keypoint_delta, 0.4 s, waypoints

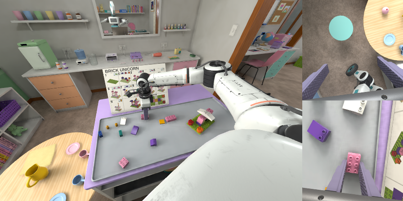R -35 508 447, 0 100 0, -14 0 99, 31. L -510 352 -239, 0 100 0, -7 0 100, 128. Base. Head -37 40. Camera 532, 0 65 76, 100 0 0

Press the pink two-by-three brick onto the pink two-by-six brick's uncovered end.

R510473499499501510500501490 B500500500 E501500
